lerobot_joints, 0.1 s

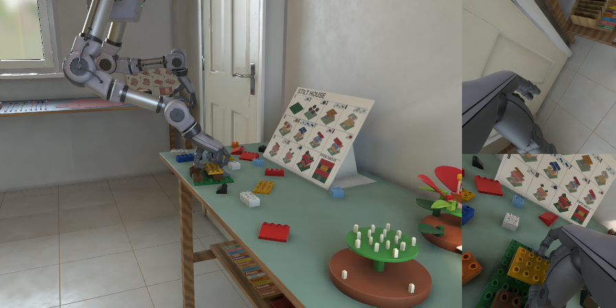R joints -27 17 98 16 -33 4, 311 -360 30, 2 5 -100, 100 -2 2, 31, tips 15 16 108, 24 78 111, 5 45 64, -12 43 56, -28 40 51. L joints -29 11 126 -4 -89 -1, 218 358 152, -47 26 -85, -88 -3 48, 96, tips 15 12 123, 26 -105 124, 5 -106 125, -16 -106 122, -39 -101 104. Torso joints 576. Base. Camera 203 -1639 428, 13 96 -26, 99 -13 0
{"right_j1.pos": -26.9, "right_j2.pos": 17.1, "right_j3.pos": 98.0, "right_j4.pos": 16.4, "right_j5.pos": -32.6, "right_j6.pos": 4.4, "right_grip.pos": 32, "right_thumb_x.pos": 14.9, "right_thumb_y.pos": 15.9, "right_thumb_z.pos": 108.4, "right_index_x.pos": 23.7, "right_index_y.pos": 78.0, "right_index_z.pos": 110.9, "right_middle_x.pos": 5.0, "right_middle_y.pos": 44.8, "right_middle_z.pos": 63.8, "right_ring_x.pos": -11.7, "right_ring_y.pos": 42.5, "right_ring_z.pos": 56.2, "right_little_x.pos": -27.7, "right_little_y.pos": 40.0, "right_little_z.pos": 51.1, "left_j1.pos": -28.7, "left_j2.pos": 11.2, "left_j3.pos": 126.1, "left_j4.pos": -3.9, "left_j5.pos": -89.2, "left_j6.pos": -1.0, "left_grip.pos": 100, "left_thumb_x.pos": 15.0, "left_thumb_y.pos": 12.0, "left_thumb_z.pos": 123.1, "left_index_x.pos": 25.9, "left_index_y.pos": -105.4, "left_index_z.pos": 124.4, "left_middle_x.pos": 5.0, "left_middle_y.pos": -106.2, "left_middle_z.pos": 125.3, "left_ring_x.pos": -16.1, "left_ring_y.pos": -106.3, "left_ring_z.pos": 121.7, "left_little_x.pos": -39.4, "left_little_y.pos": -100.6, "left_little_z.pos": 104.0, "t1.pos": 576.3, "forward.pos": 0.0, "left.pos": 0.0, "turn_left.pos": 0.0}

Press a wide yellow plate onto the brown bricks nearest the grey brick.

{"right_j1.pos": -27.2, "right_j2.pos": 17.4, "right_j3.pos": 98.9, "right_j4.pos": 16.3, "right_j5.pos": -33.1, "right_j6.pos": 5.0, "right_grip.pos": 32, "right_thumb_x.pos": 14.9, "right_thumb_y.pos": 14.8, "right_thumb_z.pos": 109.4, "right_index_x.pos": 23.6, "right_index_y.pos": 78.2, "right_index_z.pos": 111.3, "right_middle_x.pos": 5.0, "right_middle_y.pos": 42.8, "right_middle_z.pos": 71.8, "right_ring_x.pos": -11.7, "right_ring_y.pos": 39.5, "right_ring_z.pos": 63.2, "right_little_x.pos": -27.8, "right_little_y.pos": 39.3, "right_little_z.pos": 54.5, "left_j1.pos": -28.7, "left_j2.pos": 11.2, "left_j3.pos": 126.1, "left_j4.pos": -3.8, "left_j5.pos": -89.2, "left_j6.pos": -1.0, "left_grip.pos": 100, "left_thumb_x.pos": 15.0, "left_thumb_y.pos": 12.0, "left_thumb_z.pos": 123.1, "left_index_x.pos": 25.9, "left_index_y.pos": -105.4, "left_index_z.pos": 124.4, "left_middle_x.pos": 5.0, "left_middle_y.pos": -106.2, "left_middle_z.pos": 125.3, "left_ring_x.pos": -16.1, "left_ring_y.pos": -106.3, "left_ring_z.pos": 121.7, "left_little_x.pos": -39.7, "left_little_y.pos": -102.0, "left_little_z.pos": 103.2, "t1.pos": 576.3, "forward.pos": 0.3, "left.pos": -0.1, "turn_left.pos": 0.0}
